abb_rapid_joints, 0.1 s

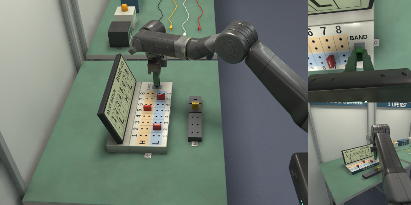R joints 32 67 30 0 84 -29, 642 -443 66, 0 0 -100, -5 -100 0, 13. Torso joints 385. Base. Camera 544 747 947, 7 -77 -64, -100 -4 -7
MoveAbsJ [32.1,66.7,29.8,-0.1,83.6,-29.2], vmax, fine, tool0;
g_MoveTo 12.7;
Set_torso [385.4];
Set_base [0.0,0.0,0.0];

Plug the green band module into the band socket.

MoveAbsJ [32.1,67.3,30.4,-0.1,82.5,-29.2], vmax, fine, tool0;
g_MoveTo 0.0;
